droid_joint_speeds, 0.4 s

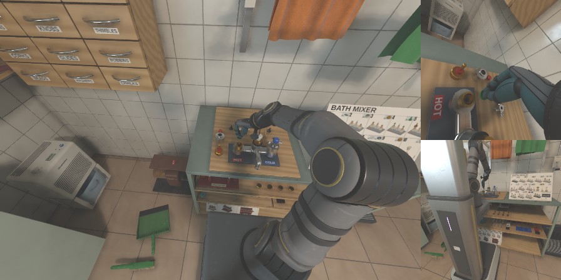R joints 34 12 35 112 34 37 -73, 481 75 883, 0 0 -100, 68 73 0, 0, tips 13 36 104, 17 43 104, 3 48 105. Torso joints 438. Base. Camera 14 166 1405, 63 6 -77, 9 -100 0

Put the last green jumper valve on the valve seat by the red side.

[0.00, 0.00, 0.00, 0.00, 0.00, 0.00, 0.00, 1.00, 0.000, 0.000, 0.000, 0.000, 0.000, 0.000, 0.000, 0.000, 0.000, 0.000, -0.071, 0.000, 0.000]
